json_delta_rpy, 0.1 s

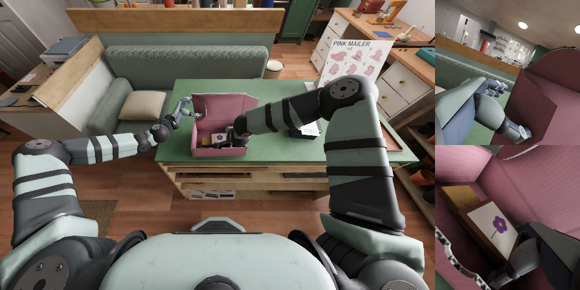R 512 -55 864, 2 0 -100, 100 9 2, 81, tips 13 -8 102, 18 83 106, 4 91 105, -11 90 102. L 604 89 1000, 39 -90 -21, -92 -36 -16, 81, tips 11 6 103, 18 -89 104, 3 -90 105, -11 -90 102. Base. Head 0 57. Camera 121 1 1439, 54 0 -84, 0 -100 0

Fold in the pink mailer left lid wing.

{"right": {"position": {"x": -1.0, "y": -0.7, "z": 19.5}, "rotation": {"roll": -0.2, "pitch": 0.1, "yaw": -0.1}, "grip": 0.89}, "left": {"position": {"x": -11.0, "y": 14.6, "z": -0.4}, "rotation": {"roll": 0.0, "pitch": -0.2, "yaw": -0.4}}}
